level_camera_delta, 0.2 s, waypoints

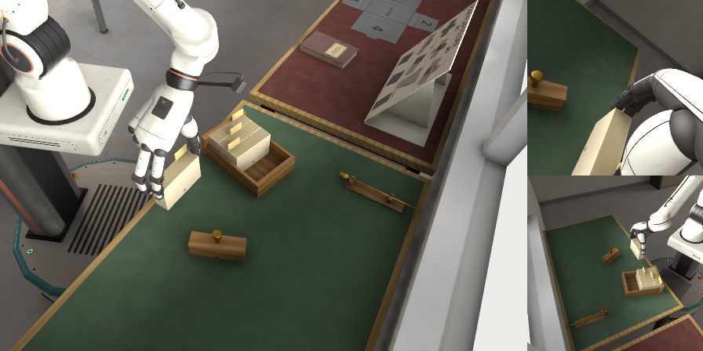R -155 674 534, 1 100 0, -53 0 -85, 118, tips 22 -2 177, 33 137 178, 9 137 178, -14 57 85, -30 57 77. Base. Camera 1567, 5 79 61, 100 -7 0

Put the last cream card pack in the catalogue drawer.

R531467517502504499485t501526502i499486501m500488500r499501496l500501497 B500500500
